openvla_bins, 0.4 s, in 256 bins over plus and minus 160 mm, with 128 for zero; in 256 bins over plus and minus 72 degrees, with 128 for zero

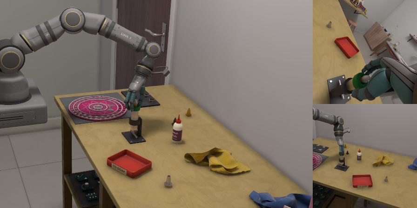R -79 6 1701, -7 92 40, -57 29 -77, 46, tips 13 10 105, 20 69 106, 5 69 106. Base. Camera 1618, 7 -92 -39

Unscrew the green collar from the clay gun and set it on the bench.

129 128 128 128 127 128 99 128 134 128 128 121 128 128 121 128 128 128 128
